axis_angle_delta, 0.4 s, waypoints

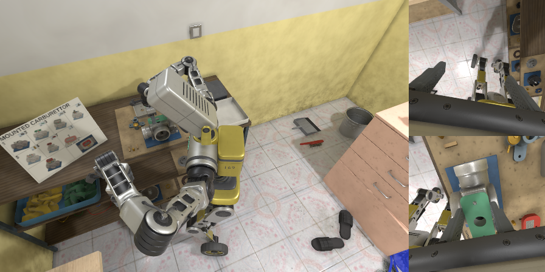R 361 -283 166, 1 0 -100, 41 -91 0, 48. L 336 223 277, 0 0 -100, 0 -100 0, 110. Base. Camera 3 586 1057, 5 -64 -76, -100 -5 -1

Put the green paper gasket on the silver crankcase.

right position: 0.0 0.0 -1.2; rotation: 0.45 0.49 0.75 0.6; gripper: 4.2
left position: 0.0 0.1 0.0
base: 0.0 0.0 0.0
